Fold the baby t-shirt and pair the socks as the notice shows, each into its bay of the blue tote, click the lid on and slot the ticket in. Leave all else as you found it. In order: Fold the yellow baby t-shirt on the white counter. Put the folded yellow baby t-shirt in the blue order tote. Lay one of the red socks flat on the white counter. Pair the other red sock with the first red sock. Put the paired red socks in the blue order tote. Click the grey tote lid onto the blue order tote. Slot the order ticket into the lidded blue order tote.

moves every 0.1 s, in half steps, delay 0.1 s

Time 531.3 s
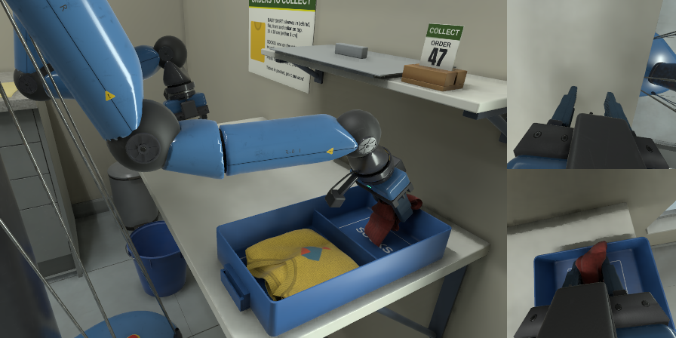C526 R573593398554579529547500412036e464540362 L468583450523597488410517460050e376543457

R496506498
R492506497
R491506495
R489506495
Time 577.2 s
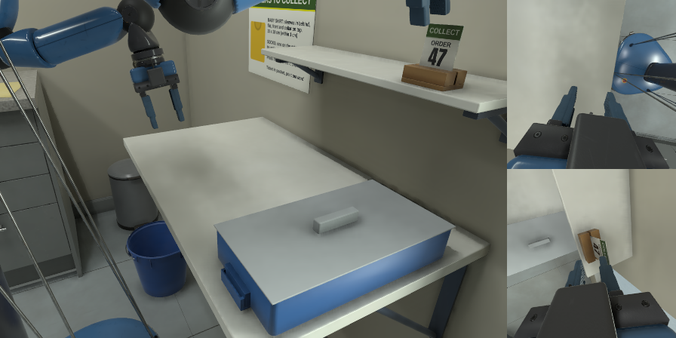C526 R567504392532593518584463540029e485495364 L453564442523597488410516460050e361523449

R519498510491496513500
R515498510491496513500
R513498509491496513500
R511498507491498513500
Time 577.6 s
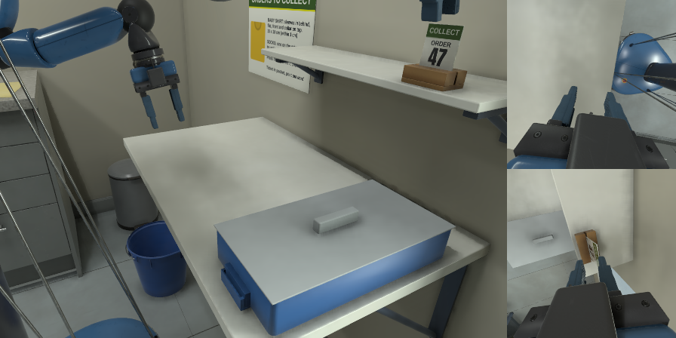C526 R572504394523597512586474545026e491486368 L453564442523597488410516460050e361523449

R511498505492500515500
R509500505492500515500
R509502505492500515500
R506504503492500515500
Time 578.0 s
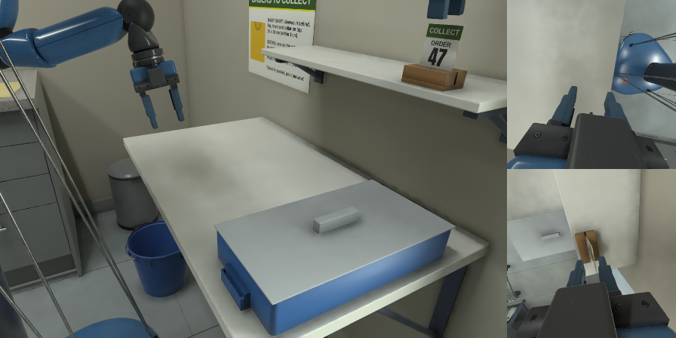C526 R574504396511599506587487547026e496475370 L453564442523597488410516460050e361523449

R504504502492500515500
hold
R500498500498500502500
hold
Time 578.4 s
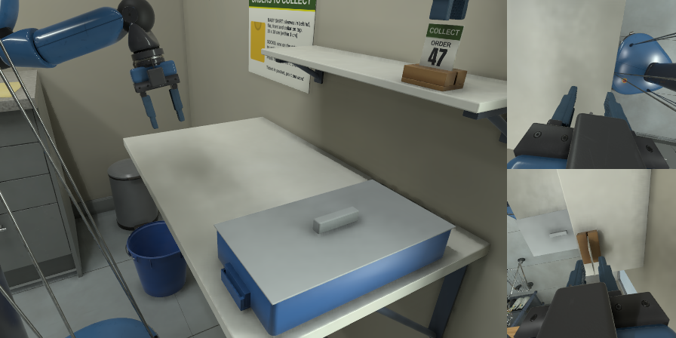C526 R575505396501600501588499547026e500465372 L453564443523597488410516460050e361523449

R500498500
hold
R500502500500500500497
R500508500
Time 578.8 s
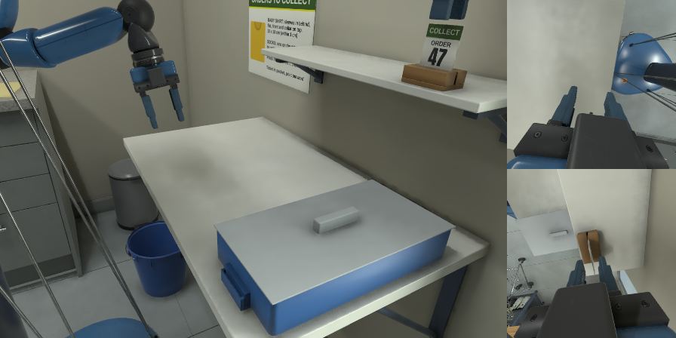C526 R575504396501600501588499547026e500464372 L453564442523597488410516460050e361523449

R500514500500500500496
R500516500
R498516498
R498514498
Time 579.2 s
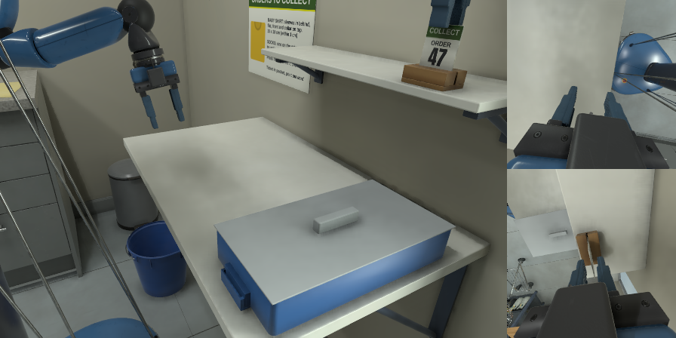C526 R575508396501600501588499547022e500465372 L453564442523597488410516460050e361523449

R500512500500500500495
R500510500
R500508500
hold
